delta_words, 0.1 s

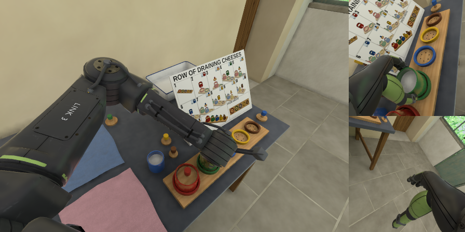R 581 384 -128, 0 100 0, 31 0 95, 96, tips 15 -12 123, 21 106 124, 4 106 125, -13 107 122, -28 104 102. L 127 492 299, 0 100 0, -17 0 -99, 63, tips 15 -9 125, 23 -87 126, 6 -87 125, -10 -42 59, -21 -41 53. Base. Head 18 45. Camera 574, 0 71 71, 100 0 0

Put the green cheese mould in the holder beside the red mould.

R right 0 tipaway 0 L down 8 near 1 tipaway 0 close 15t501494500i500503500m500502500r500500500l500500500 B500500500 E500500
